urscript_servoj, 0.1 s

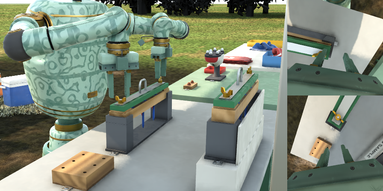R joints 91 48 -71 93 -141 129 31, 530 -279 217, 0 1 -100, 56 83 1, 38. L joints 89 48 -76 130 130 -122 -45, 381 176 184, 0 -1 -100, -21 98 -1, 54. Torso joints 287. Base. Camera 1234 -1133 486, -57 79 -24, 81 58 0
servoj([1.5882, 0.8336, -1.2326, 1.6246, -2.4644, 2.2602, 0.5483]) # right
rq_move(167) # right
servoj([1.5494, 0.8353, -1.3338, 2.2620, 2.2694, -2.1255, -0.7892]) # left
rq_move(130) # left
set_torso([0.287])
set_base([0.000, 0.000, 0.0000])

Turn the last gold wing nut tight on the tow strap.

servoj([1.5890, 0.8325, -1.2335, 1.6223, -2.4648, 2.2605, 0.5470]) # right
servoj([1.5459, 0.8101, -1.3234, 2.1362, 2.2623, -2.1501, -0.8355]) # left
set_base([0.000, 0.000, 0.0002])
